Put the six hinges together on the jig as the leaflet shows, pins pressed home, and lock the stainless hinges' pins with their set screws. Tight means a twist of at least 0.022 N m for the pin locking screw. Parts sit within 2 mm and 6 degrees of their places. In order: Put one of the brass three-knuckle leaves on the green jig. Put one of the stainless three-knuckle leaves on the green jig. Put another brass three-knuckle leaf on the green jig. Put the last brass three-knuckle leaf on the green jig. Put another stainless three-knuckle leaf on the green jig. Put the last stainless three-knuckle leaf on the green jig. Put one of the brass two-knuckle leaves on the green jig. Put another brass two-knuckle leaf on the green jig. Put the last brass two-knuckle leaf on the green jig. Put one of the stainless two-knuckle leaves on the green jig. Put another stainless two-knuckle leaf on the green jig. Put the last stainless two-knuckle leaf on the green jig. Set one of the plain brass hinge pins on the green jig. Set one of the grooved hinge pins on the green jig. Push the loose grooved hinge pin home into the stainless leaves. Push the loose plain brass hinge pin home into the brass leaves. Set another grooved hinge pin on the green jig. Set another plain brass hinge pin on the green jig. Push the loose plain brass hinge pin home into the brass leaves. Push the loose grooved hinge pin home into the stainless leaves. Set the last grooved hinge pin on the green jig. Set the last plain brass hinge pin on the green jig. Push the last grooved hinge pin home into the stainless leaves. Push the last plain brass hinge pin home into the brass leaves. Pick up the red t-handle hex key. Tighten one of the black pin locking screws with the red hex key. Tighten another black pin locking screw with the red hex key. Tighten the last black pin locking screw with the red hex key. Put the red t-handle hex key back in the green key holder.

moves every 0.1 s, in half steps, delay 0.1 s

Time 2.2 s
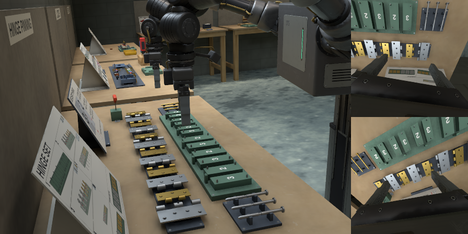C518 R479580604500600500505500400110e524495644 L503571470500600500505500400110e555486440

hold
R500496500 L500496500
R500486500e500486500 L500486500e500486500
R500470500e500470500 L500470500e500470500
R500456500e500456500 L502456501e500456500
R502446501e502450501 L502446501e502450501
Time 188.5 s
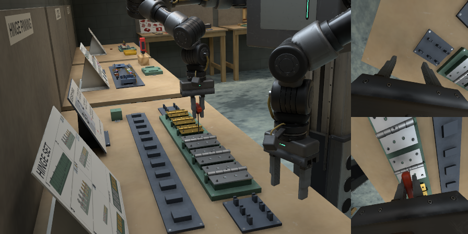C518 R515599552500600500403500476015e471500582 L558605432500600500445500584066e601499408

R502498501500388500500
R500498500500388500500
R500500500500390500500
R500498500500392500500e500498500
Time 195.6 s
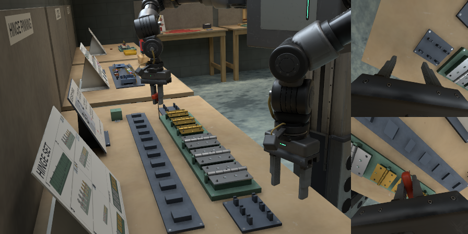C518 R476597597501600500415501553015e479498650 L558605432500600500445500584066e601499408

R408500604502618501500e533500554
R407498601502618501500e526498535
R407500601502618501500e519500521
R407500601502618501500e507502510
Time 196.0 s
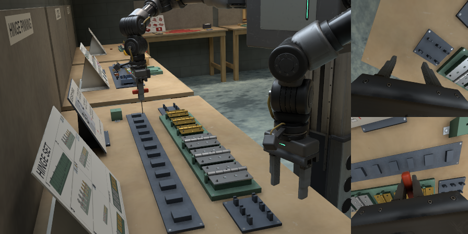C518 R457597619501600500483500599015e487499662 L558605432500600500445500584066e601499408

R407500603502618501500
R406500605502620501500
R409502602502616501500
R416502592504608502500
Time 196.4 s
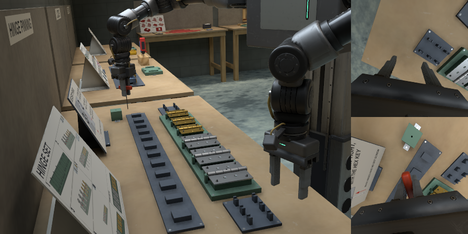C518 R439597640501600499561500579015e487500663 L558605432500600500445500584066e601499408

R426502579504594502500
R451512551504562502500
R474520524502530501500
R492518503
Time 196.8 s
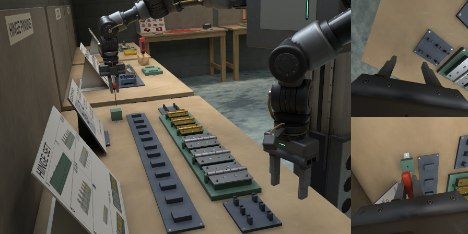C518 R425598656501600500596499526015e481504653 L558605432500600500445500584066e601499408

hold
hold
hold
hold
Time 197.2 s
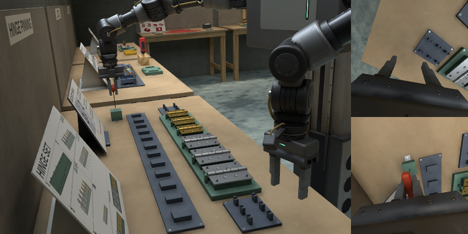C518 R424601657501600500597499523015e480506651 L558605432500600500445500584066e601499408

hold
hold
hold
R501500498
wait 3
R502508501
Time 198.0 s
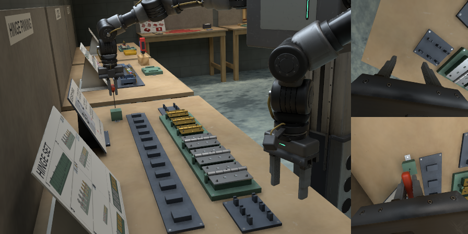C518 R424601656501600500597499524015e480506651 L558605432500600500445500584066e601499408

R504516502
R504520502499502502500
R502518501
R500512500
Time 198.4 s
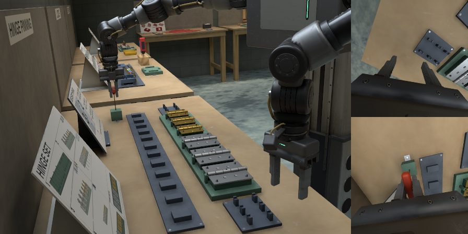C518 R424603656500600500597500523015e480508651 L558605432500600500445500584066e601499408

hold
R499512502
hold
hold
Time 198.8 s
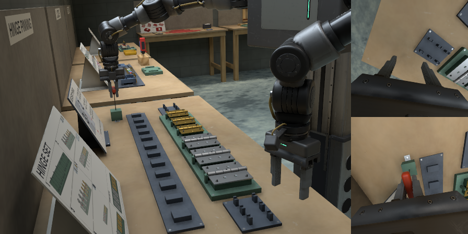C518 R424603656499600500597501523015e480508651 L559605432500600500445500584066e601499408

hold
R499504502
R499496502
R499486502
R500480500
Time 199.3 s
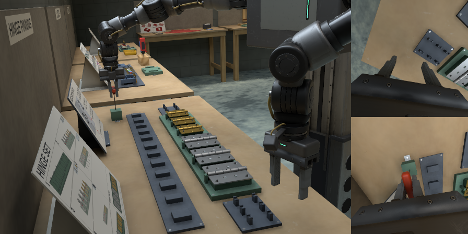C518 R424603656500600500597500523015e481508651 L558605432500600500445500584066e601499408

R503482499
hold
hold
hold
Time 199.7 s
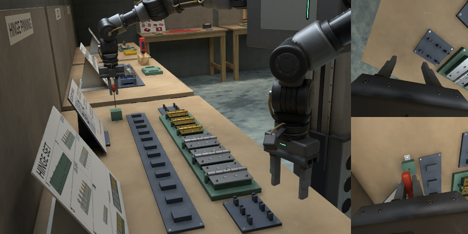C518 R424600656500600500597500523015e481506652 L559605432500600500445500584066e601499408

hold
hold
R500504500
R499510502
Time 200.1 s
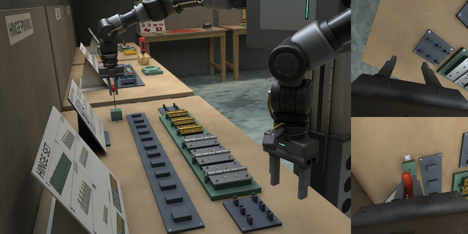C518 R424601656500600500597500523015e481506652 L558605432500600500445500584066e601499408

R499514502
R499516502
R498514499
R500512500
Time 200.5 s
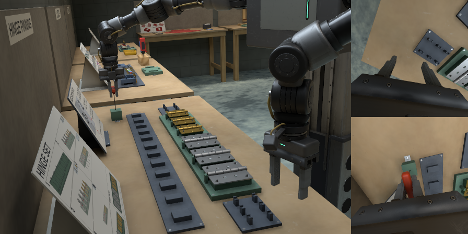C518 R424603657500600500597500523015e480508651 L558605432500600500445500584066e601499408

hold
R500502500
hold
hold
R500508500
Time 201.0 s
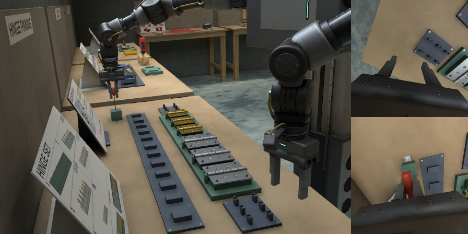C518 R424605657500600500597500523015e480509650 L558605432500600500445500584066e601499408

R500520500
R500528500
R500532500
R500530500
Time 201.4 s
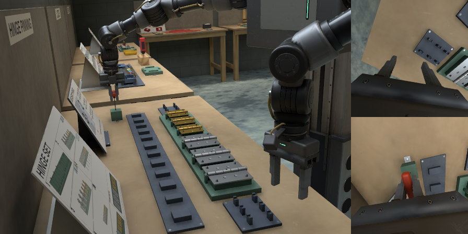C518 R424609657500600500597500523015e480511649 L558605432500600500445500584066e601499408

R500526500
R500516500
R500506500500498500525
hold
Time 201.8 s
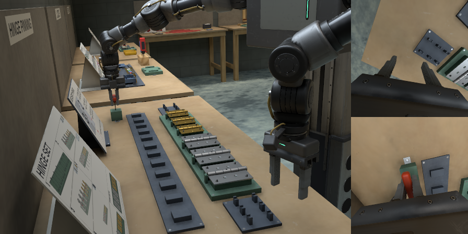C518 R424613657500600500597500523015e479515647 L558605432500600500445500584066e601499408

hold
hold
hold
hold
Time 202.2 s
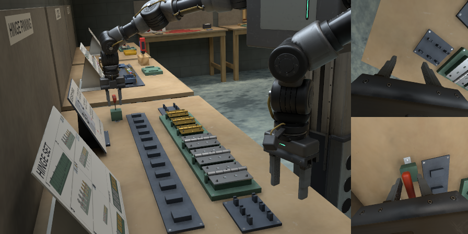C518 R424613657500600500597500524040e479515646 L558605432500600500445500584066e601499408

R500480500
R500458500
R500432500
R505418498500502500526e511440535
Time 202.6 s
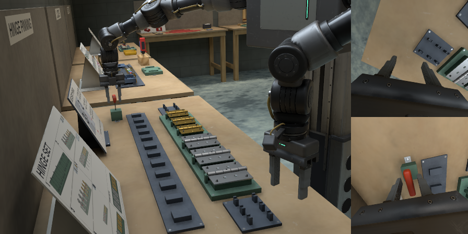C518 R424608657500600500597500524040e480512648 L558605432500600500445500584066e601499408

R529418484
R556432472501500498500
R580450461
R594462454
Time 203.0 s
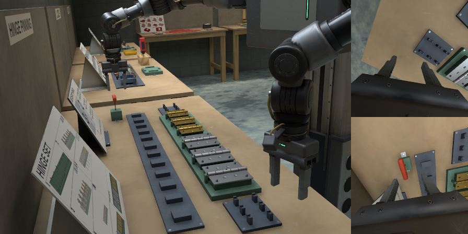C518 R431593653500600500597500523066e485501659 L558605432500600500445500584066e601499408

R601470450
R599474449
R579480458
R554486471
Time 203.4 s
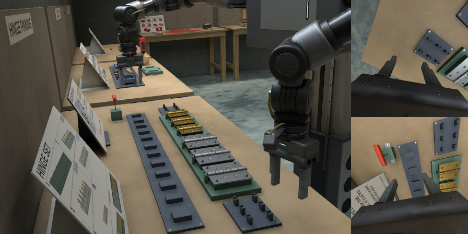C518 R450587644500600500597500523066e497499673 L558605432500600500445500584066e601499408

R529492484
hold
hold
R500502500500500500500
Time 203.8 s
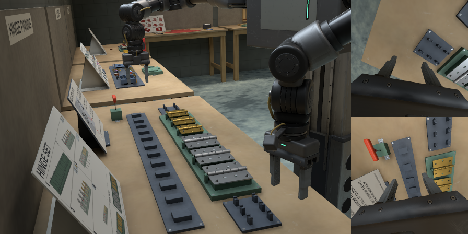C518 R455585641500600500597500523066e500499676 L558605432500600500445500584066e601499408

hold
hold
hold
hold
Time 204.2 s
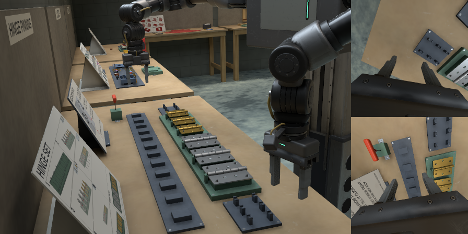C518 R455586641500600500597500523066e500499676 L558605432500600500445500584066e601499408

hold
hold
hold
hold
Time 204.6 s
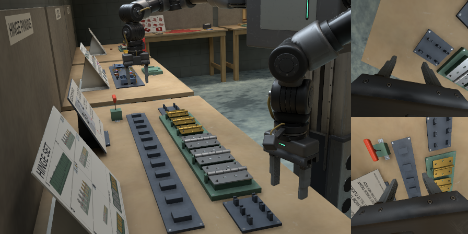C518 R455586641500600500597500523066e500499676 L558605432500600500445500584066e601499408

hold
hold
hold
hold
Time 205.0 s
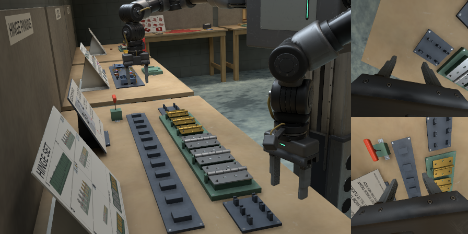C518 R455586641500600500597500523066e500499676 L558605432500600500445500584066e601499408

done
